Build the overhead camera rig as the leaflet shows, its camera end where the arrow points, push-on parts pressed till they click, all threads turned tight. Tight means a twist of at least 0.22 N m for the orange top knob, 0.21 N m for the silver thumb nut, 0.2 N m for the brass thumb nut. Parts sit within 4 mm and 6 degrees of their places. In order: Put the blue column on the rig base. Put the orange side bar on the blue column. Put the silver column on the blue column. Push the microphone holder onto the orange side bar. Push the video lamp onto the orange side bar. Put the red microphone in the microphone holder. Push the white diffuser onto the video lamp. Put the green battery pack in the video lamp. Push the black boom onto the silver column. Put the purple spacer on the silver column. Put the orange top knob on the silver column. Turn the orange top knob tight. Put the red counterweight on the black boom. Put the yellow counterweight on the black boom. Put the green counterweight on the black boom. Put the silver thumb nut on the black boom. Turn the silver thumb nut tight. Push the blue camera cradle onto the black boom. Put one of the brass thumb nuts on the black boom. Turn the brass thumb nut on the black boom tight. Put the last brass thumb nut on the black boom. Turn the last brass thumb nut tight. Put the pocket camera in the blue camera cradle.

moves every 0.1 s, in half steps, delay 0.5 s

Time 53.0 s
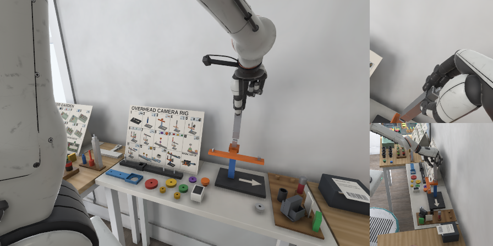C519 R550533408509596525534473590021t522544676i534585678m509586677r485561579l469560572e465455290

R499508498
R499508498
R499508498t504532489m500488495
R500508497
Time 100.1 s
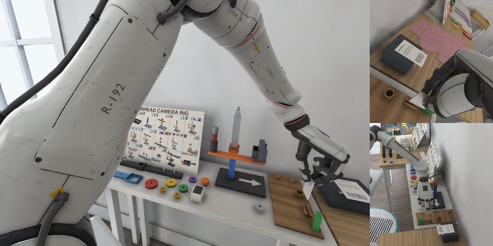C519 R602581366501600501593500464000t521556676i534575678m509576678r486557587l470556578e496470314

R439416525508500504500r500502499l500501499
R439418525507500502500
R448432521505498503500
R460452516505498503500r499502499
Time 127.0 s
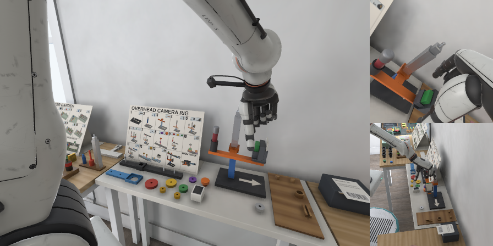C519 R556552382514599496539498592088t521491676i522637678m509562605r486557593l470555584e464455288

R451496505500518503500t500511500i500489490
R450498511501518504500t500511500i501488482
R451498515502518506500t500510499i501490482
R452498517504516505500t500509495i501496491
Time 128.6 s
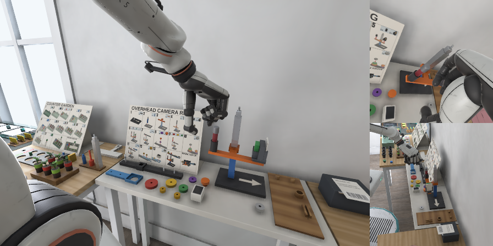C519 R511545379506600501579495561030t522530663i523600656m508562605r486557594l470555585e449457260

R406508536505534509500
R411524539505532509500t500500499
R416542545503532508500
R433564550503528508500
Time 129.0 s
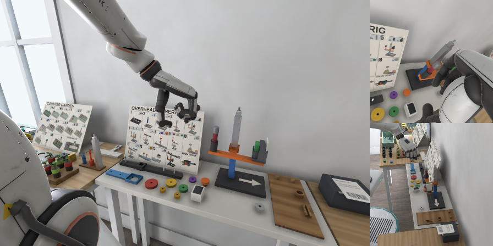C519 R490545387504600505593494537027t523533657i524599656m509562605r486557593l470555584e457456266

R450578552502522506500
R461588551502518506500
R467590549504516505500
R470592546505514503500
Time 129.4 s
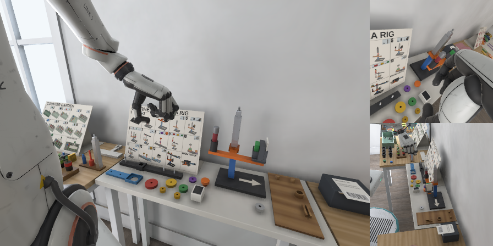C519 R473545394503600509599496515028t524533655i523601656m508562605r486557594l470556585e457454283

R469592548504514502500
R468592550504516502500
R468592550504516502500
R470590549505514503500
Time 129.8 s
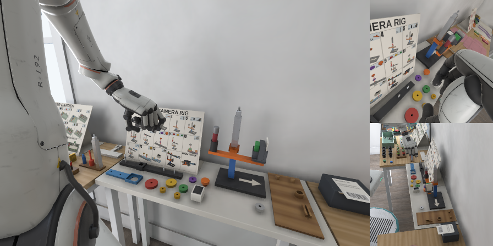C519 R459560405503599511600498494028t524532655i523601656m508562605r486557594l470556585e450458306

R470588546505514503500
R477576539504512502500
R484558528502508503500
R490540516502504503500
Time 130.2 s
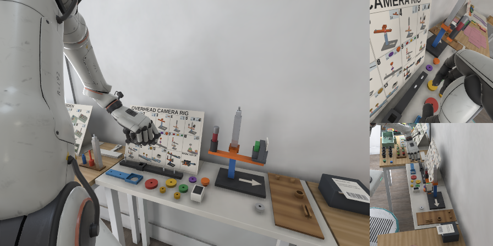C519 R451582418505599514598498480028t524532655i523601656m508562605r486557594l470556585e443467326

R496528508
R498514501
hold
hold
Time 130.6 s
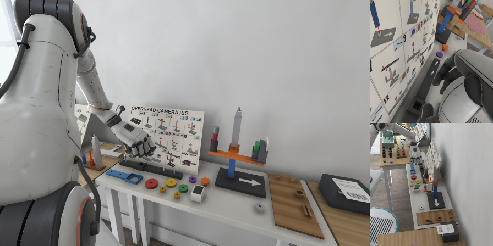C519 R445599427506599515595498470028t524532655i523601656m508562605r486557594l470556585e436481342

hold
R503514500501502502500
R503528500
R503532500
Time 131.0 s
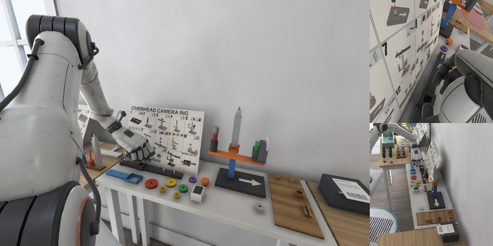C519 R443607431506599516595499467028t524532655i523601656m508562605r486557594l470556585e435486346

R502522499
R500516497
R500510497
hold
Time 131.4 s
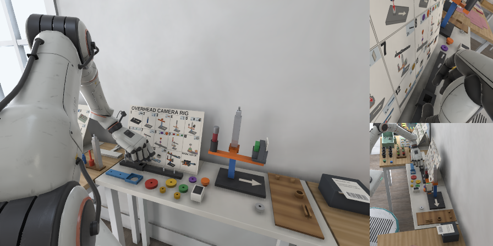C519 R443608431506598516594500467028t524532655i523601656m508562605r486557594l470556585e435486346

R502500499
hold
hold
Rt500505500i500497500
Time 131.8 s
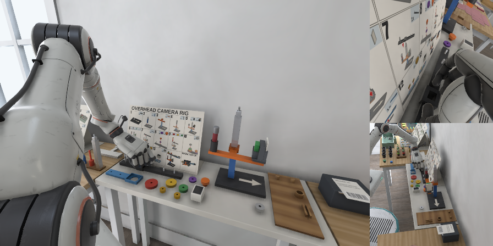C519 R443613431506598516594500467028t524532655i523601656m508562605r486557594l470556585e434489348

Rt501507500i501495500
Ri501495500
Rt500504500i500495500
Ri500499500
Rt499500499i500497499
Rt501508496i502489495m500500497r500500497l501500497
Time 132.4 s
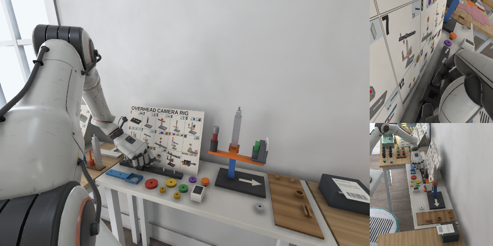C519 R443615431506598517594500467027t524533655i523600656m508562605r486557594l470556585e434489349

Rt501515493i503482492m500500495r500500496l501501496
R500496497t502517493i503482492r500500496
R500488497t502519493i503480492m500500495r500500496l501501496
R502478496t502520492m501500496r500500496
R507464487i504479491m501500496r500501496l501501497
R516452475m500500496r500501496l500501497
